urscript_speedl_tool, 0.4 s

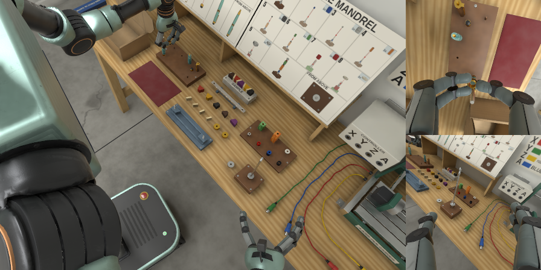R 208 732 115, 34 36 87, 90 -38 -19, 126, tips 0 -75 146, 12 74 147, -12 74 147. L -99 816 801, 0 100 1, -66 1 -75, 6, tips 0 12 129, 12 -11 131, -12 -10 130. Base. Camera 927, 4 90 44, 100 -4 0

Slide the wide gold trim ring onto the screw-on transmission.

speedl(in_tool([0.001, -0.001, 0.000, 0.00, 0.00, 0.00]), a=5) # right
rq_move(0) # right
set_thumb([0.000, 0.000, 0.000]) # right
set_index([0.000, 0.000, 0.000]) # right
set_middle([0.000, 0.000, 0.000]) # right
speedl(in_tool([-0.073, 0.005, -0.045, 0.00, -0.01, 0.25]), a=5) # left
rq_move(255) # left
set_thumb([0.000, 0.000, 0.000]) # left
set_index([0.000, 0.000, 0.000]) # left
set_middle([0.000, 0.000, 0.000]) # left
set_base([0.000, 0.000, 0.000])
